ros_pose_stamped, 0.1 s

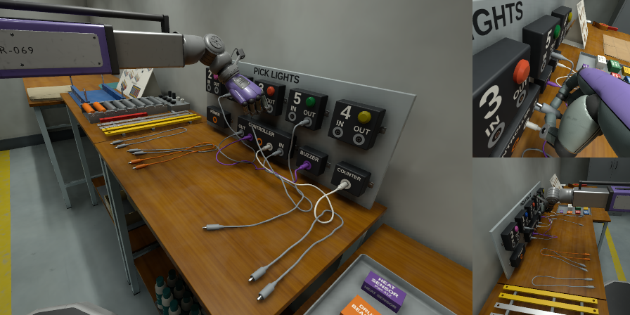R 770 -150 172, 45 -2 -89, -4 -100 1, 0, tips 18 37 104, 19 57 102, 7 32 70, -8 28 64, -17 31 57. Base. Camera 232 -633 390, 61 65 -46, 75 -66 6
pose: {position: {x: 0.7699, y: -0.1505, z: 0.1724}, orientation: {x: 0.972, y: -0.016, z: 0.234, w: 0.007}}
gripper: {position: 0.0000}
thumb: {thumb_x: 0.0176, thumb_y: 0.0375, thumb_z: 0.1045}
index: {index_x: 0.0194, index_y: 0.0569, index_z: 0.1023}
middle: {middle_x: 0.0066, middle_y: 0.0321, middle_z: 0.0700}
ring: {ring_x: -0.0083, ring_y: 0.0283, ring_z: 0.0641}
little: {little_x: -0.0172, little_y: 0.0312, little_z: 0.0565}
base: {forward: 0.0000, left: 0.0000, turn_left: 0.000}

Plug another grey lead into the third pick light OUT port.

pose: {position: {x: 0.7850, y: -0.1526, z: 0.1664}, orientation: {x: 0.972, y: -0.024, z: 0.235, w: 0.005}}
gripper: {position: 0.0001}
thumb: {thumb_x: 0.0214, thumb_y: 0.0622, thumb_z: 0.0821}
index: {index_x: 0.0245, index_y: 0.0355, index_z: 0.0851}
middle: {middle_x: 0.0066, middle_y: 0.0321, middle_z: 0.0702}
ring: {ring_x: -0.0083, ring_y: 0.0286, ring_z: 0.0629}
little: {little_x: -0.0162, little_y: 0.0306, little_z: 0.0581}
base: {forward: 0.0001, left: -0.0001, turn_left: 0.000}
